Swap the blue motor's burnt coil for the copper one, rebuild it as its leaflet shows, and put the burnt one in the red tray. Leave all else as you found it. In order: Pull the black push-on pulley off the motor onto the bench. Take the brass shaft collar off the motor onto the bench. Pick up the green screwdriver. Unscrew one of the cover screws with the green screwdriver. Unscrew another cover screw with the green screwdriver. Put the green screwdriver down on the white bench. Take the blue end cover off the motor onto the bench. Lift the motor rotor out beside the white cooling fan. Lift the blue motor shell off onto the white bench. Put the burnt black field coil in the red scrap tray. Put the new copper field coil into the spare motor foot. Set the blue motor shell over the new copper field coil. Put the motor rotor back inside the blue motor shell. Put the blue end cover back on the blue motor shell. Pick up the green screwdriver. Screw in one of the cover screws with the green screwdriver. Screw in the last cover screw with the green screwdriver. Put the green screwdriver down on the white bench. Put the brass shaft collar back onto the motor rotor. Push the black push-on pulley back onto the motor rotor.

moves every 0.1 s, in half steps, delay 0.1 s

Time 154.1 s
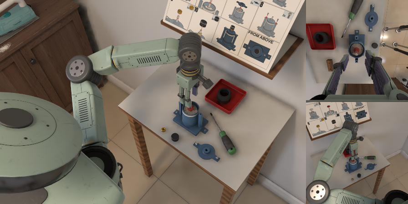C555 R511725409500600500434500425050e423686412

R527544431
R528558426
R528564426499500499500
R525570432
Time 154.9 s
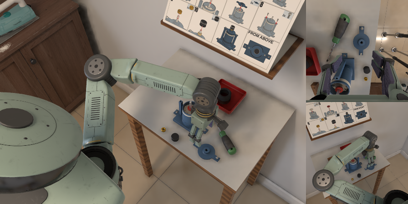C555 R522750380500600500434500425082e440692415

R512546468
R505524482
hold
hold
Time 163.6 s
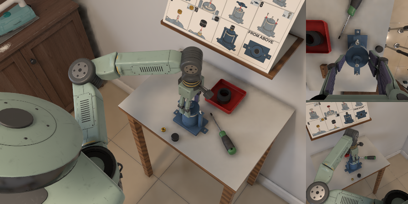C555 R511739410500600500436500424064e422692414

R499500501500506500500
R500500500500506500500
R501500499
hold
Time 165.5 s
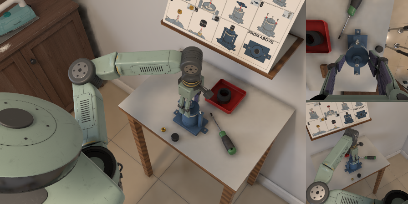C555 R511739410500600500435500424064e422692414

R500500500500508500500
R503500497500506500500
hold
R503500497500500500500
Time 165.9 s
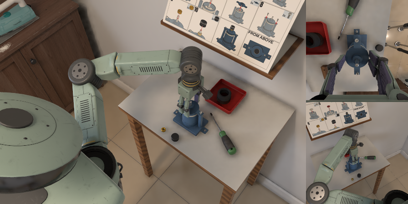C555 R511739410500600500432500426064e422693414

R503500497500496500500
hold
R500502500
hold
hold
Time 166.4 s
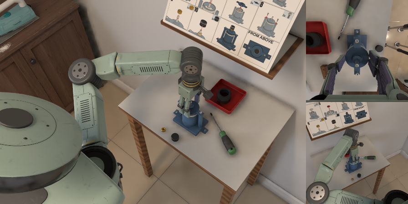C555 R511739410500600500434500425064e422692414

R500502500500500500514
R500502500500500500513
hold
hold
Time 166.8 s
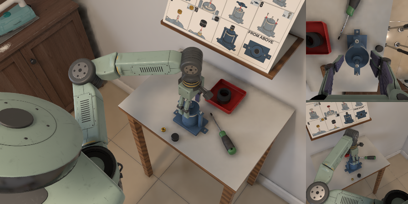C555 R511740410500600500434500425078e422693414

hold
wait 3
R500476500500500500467
R503454497
R515448489500504500500
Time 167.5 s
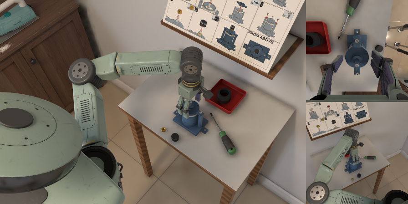C555 R511738410500600500434500425077e422692414

R528458477500512500500
R548482460500522500500
R563504444500530500500
R571524439500534500500
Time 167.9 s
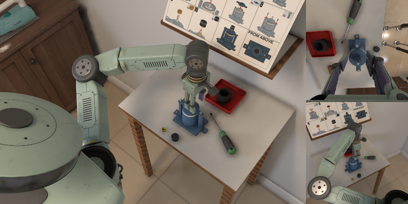C555 R518730403500600500426500433044e433688414

R571536439500532500500
R568550441500530500500
R561558448500528500500
R557562449499526499500
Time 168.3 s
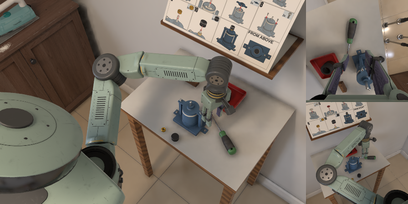C555 R533738391499600500412499452045e449691414

R554564452499526499500
R545552463499520499500
R531540472500514500500
R516520485501508499500
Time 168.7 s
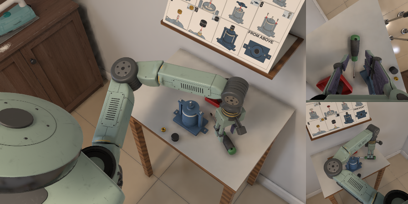C555 R542749383499600500406499466045e458696414

hold
hold
hold
hold
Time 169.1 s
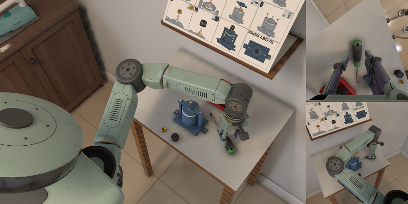C555 R545752381500600500405500469045e461697414

R499524501
R499548501
R499560501
R500552500
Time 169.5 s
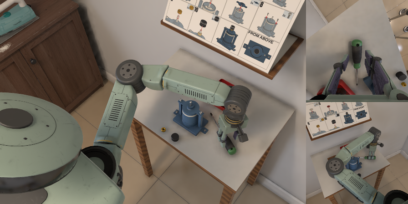C555 R544757381500600500405500469045e461699414

R500532500
R500512500
R500500500
hold
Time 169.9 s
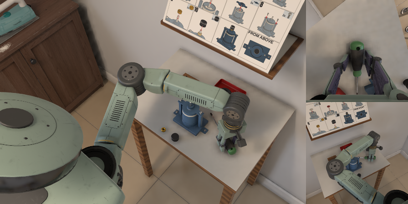C555 R544764381500600500405500469045e461703415

R500500500499498499460
R500500500500498500460
R500500500500500500460
R500500500500500500463
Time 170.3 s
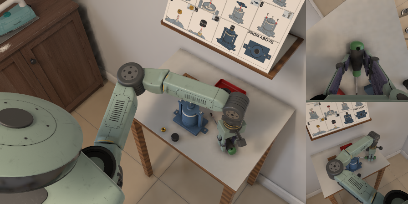C555 R544764381500600500405500468033e460703415

hold
R500500500
hold
hold
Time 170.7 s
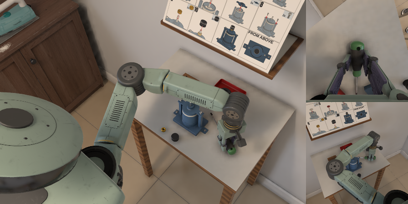C555 R544764381500600500405500468032e460703415

R500496500
R500482500
R500464500e503490497
R500456500
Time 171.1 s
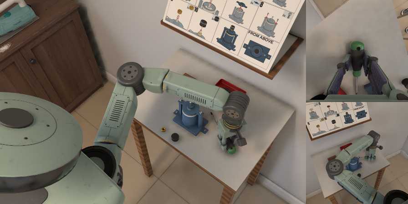C555 R544760381500600500405500468032e460702415

R500462500
R500478500
hold
hold
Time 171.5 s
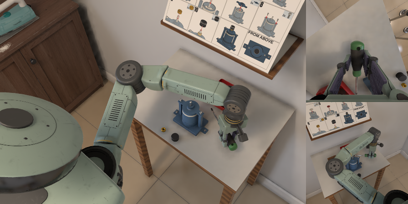C555 R544755381500600500405500468032e460700414

hold
R486476499493510498500
R470452497486522496500
R452428495480530496500
R444416491476536497500
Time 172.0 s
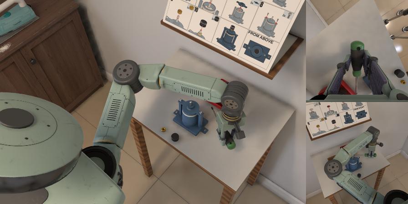C555 R540749381502600494403500478032e454699416

R437410487472540498500
R434412484472542501500e452474500
R432416481471544504500e452444492
R429418478473544506500e462452491
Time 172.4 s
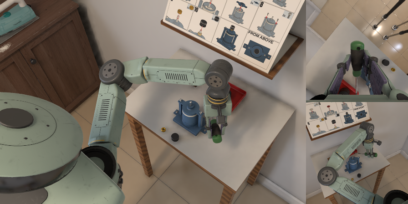C555 R529732379500597477400501503032e445698416

R424422472471546507500e467460490
R420432470470550511500e475474493
R415454471468550515500e481478493
R416482476468548518500e486498499
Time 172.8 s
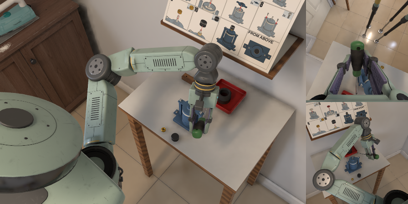C555 R511715372484590459408501539032e436688414

R428526492471540521500e486508502
R446564506473532521500e490514504
R462584515479522519500e493514504
R475586517485514513500e494500500
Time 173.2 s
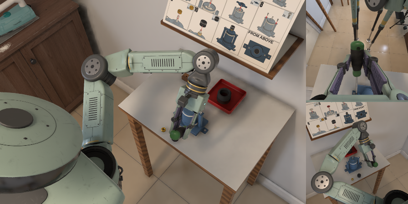C555 R499720371463578449420501560032e434690414

R489568515493508507500
R497550511498504504500e505512503
R505534512e508510503
R511524515501500499500e507494499
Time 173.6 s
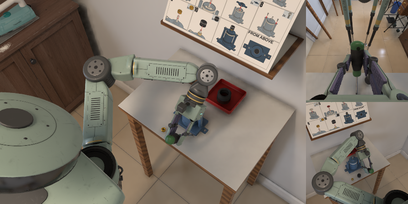C555 R496736374453571447425500566032e435693415

R516504518510500491500e502476493
R520486522519500483500e492464488
R525476528527500476500
R527476533531498475500
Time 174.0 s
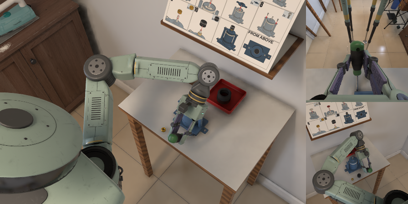C555 R498737376457576451425501566032e435689414

R528478534533498473500
R529480536534498475500
R529484538534498475500e478464485
R532488539534498472500e478466485
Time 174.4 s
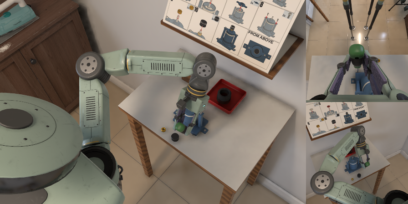C555 R504731383474592470425501567031e430681411

R532492539534498472500
R533496537531500472500
R529500533528500475500e479508500
R527502530524500476500e484526509
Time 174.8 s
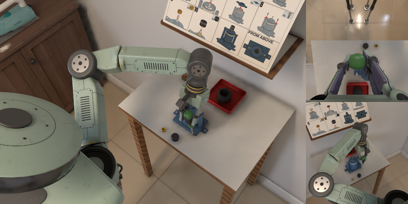C555 R509728390489599488425499566031e427677409

R517504519515500484500e490524509
hold
hold
hold
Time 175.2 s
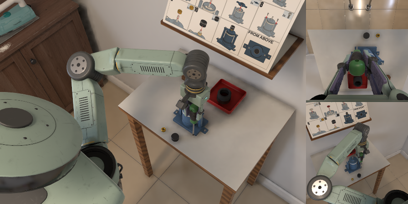C555 R513728394499600499425500566031e426680410

R495480494503498497500
R491456490503490497500
R492446491501454499500e496474487
R497452497500414500500e502474487
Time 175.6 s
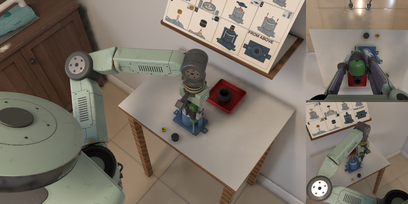C555 R512722392500600501421500562031e424677408

R504458502499390501500e508480491
R505458503500388500500e509486495
R504458502499390499500e509486495
R503458503501388499500e507484493
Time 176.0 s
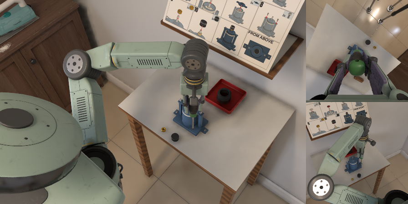C555 R512713393500600500401500490031e426673407

R504456504501384499500e508482491
R503456503500386500500e509480489
R504456502499388499500e509480489
R503458503500388500500e510484493
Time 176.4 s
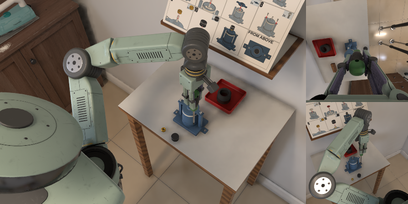C555 R513704393500600500439500421031e428669405

R503460506500386500500e510488493
R502464509501388499500e506486492
R496474514501388499500e499490493
R490486522500386500500e492496497
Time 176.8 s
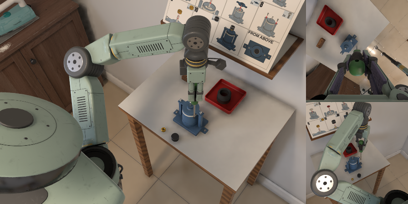C555 R513696395500600500517500401031e429666403

R484498530500386500500e479496495
R478504536500386500500e476502497
R473504532501388499500e469502495
R470502532501388499500e469502495
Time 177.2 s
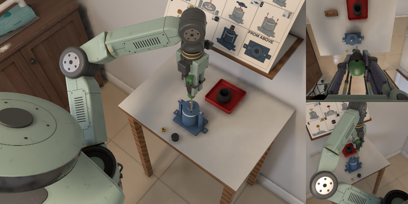C555 R509696401500600500583500445031e424667402

R469500531500386500500e472502496
R471500531500386500500e472498493
R478502533500386500500e480502496
R485504535500386500500e486500496
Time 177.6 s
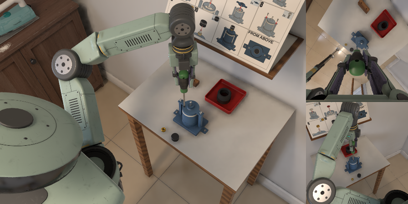C555 R504696407501600500599499512031e419667402

R491506538500388500500e494504500
R496506538501392499500e496490493
R500506533503408500500
R500502524501432501500
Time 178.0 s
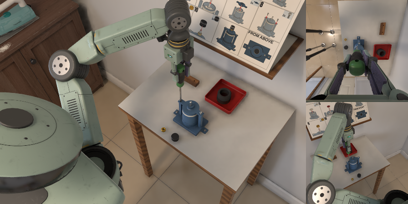C555 R502697415500600500552500585031e418665400

R501500513500464500500
hold
hold
hold
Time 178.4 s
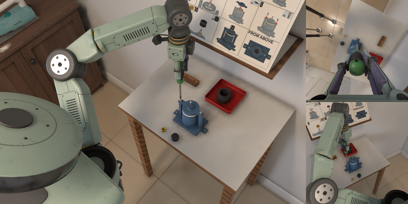C555 R502698418500600500532500595031e418663399

R500504500500500500500
R500508500
R500510500
R501510499
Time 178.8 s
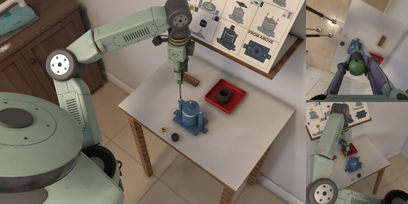C555 R502699418500600500532500595031e418663399

R501510499
R500510500500508500500
R500506500500546500500
R500506500500588500500
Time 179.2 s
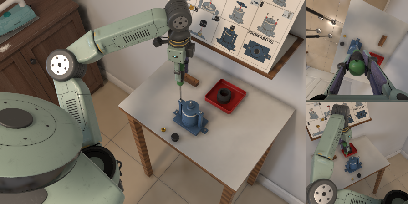C555 R502700417500600501537500593031e417664399

R500506503499610501500e508554536
R500506503499618501500
R500504500500616500500
R500504500500618500500e509534519
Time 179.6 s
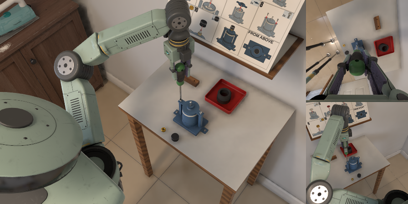C555 R502700418500600500591500540031e419673405

R501504501500616500500e505522512
R501504501499616501500e500506503
R501504501499618501500e499502501
R500504500500618500500e497502500
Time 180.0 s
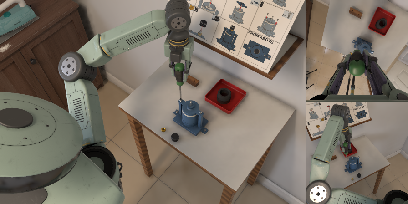C555 R502700418500600500591500460031e421677408

R500504500500616500500e496500498
R500504500499614501500e501504501
R501504501499618501500e500500500
R500504500499620501500e501502501
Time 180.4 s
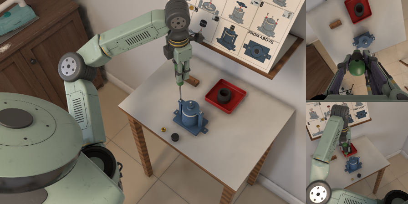C555 R502700418500600500521500402031e421677408

R500504500500616500500e500500500
R501504499501616501500e500500500
R501504499500616503500e504502502
R500504500499616501500e500498500
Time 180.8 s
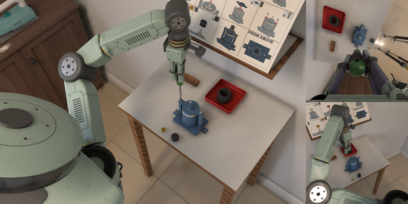C555 R502700417500600500450500413031e420677408

R500504500499616501500e500502500
R500504500499616501500e500500500
R501504499500616503500e499498499
R500504500499618501500e499502501
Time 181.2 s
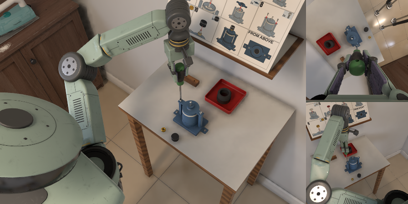C555 R502700417500600500403500478031e421677408

R500504500499618501500e497500500
R500504500499618501500e499504501
R500504500500620500500e497502500
R500504500500608500500
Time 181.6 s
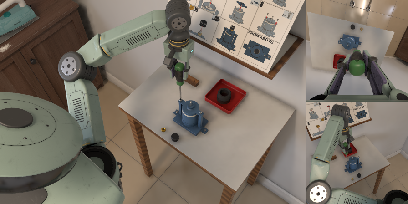C555 R502700417500600500418500558031e421677408

R500504500499570501500
R501504501499530501500
R500504500500506500500
hold
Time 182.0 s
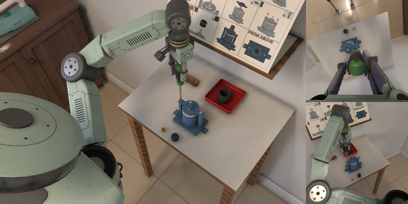C555 R502700418500600500449500586031e422679409

hold
R501496501
R501490501500492500500
R500490500500452500500e494470484
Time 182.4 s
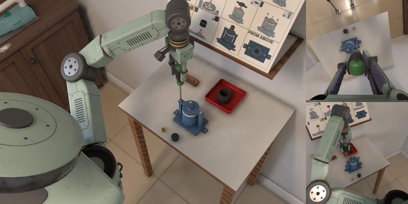C555 R502700418500600500448499585031e422679409

R500494497500408500500e486456475
R501498499501386499500
R503500500500384497500
R501500501500380497500e491472481
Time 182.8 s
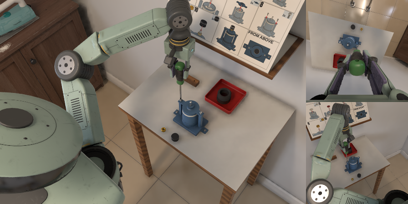C555 R502699417499600500404499529031e419670403

R499498501499378499500e496484490
R499500501500382500500e499494496
R501500501500382500500e501504501
R501500501501384499500e501506504
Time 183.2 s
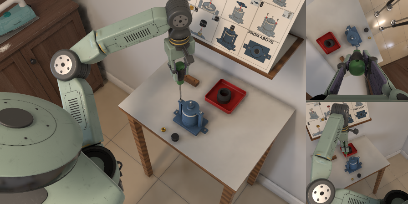C555 R502699418500600499416499446031e419668402

R500498500501382499500e499500501
R500498500501382499500e499502501
R500500500500380500500e497496497
R499500501500382500500e499496496
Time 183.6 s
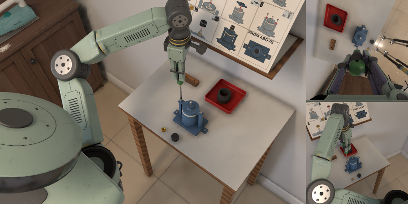C555 R502699418500600500474500403031e419668402

R499500501500380500500e497500500
R500500500501380499500e499504501
R500500500501382499500e499498499
R500500500501380499500e499502501
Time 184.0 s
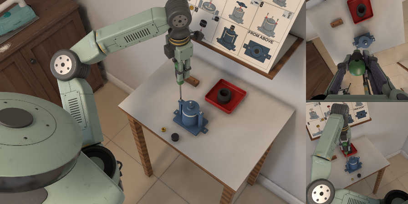C555 R502699418500600500565500424031e418668402

R499498499499380499500e500504503
R499500499499382499500e499500499
R499500501500380500500e499500499
R500498500500382500500e499498499
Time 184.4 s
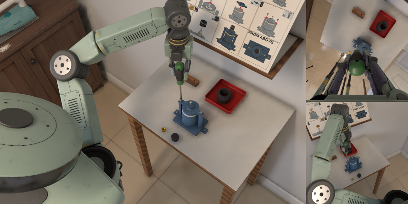C555 R502699418500600500600500500031e418668402

R500500500500390500500e499496499
R499504499500428500500
R499508499
R500508500
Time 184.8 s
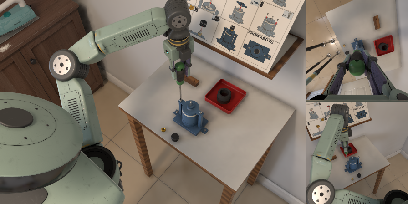C555 R502700418500600500586500551031e417667402

R500508500500508500500
R500506500500546500500
R500504500500590500500
R501504501499614501500
